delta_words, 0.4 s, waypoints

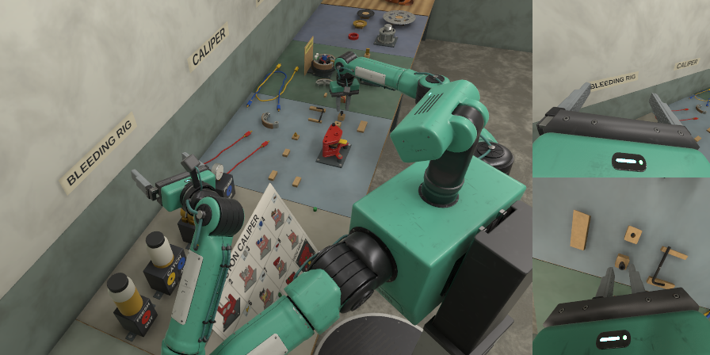R 263 1041 1430, 0 100 0, -99 0 -11, 27. L -257 600 640, -66 7 75, 74 22 64, 110. Base. Camera 1099, -4 71 70, 100 6 0

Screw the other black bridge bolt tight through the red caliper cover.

R left 1 down 14 near 1 tipleft 1 L right 0 B500500500
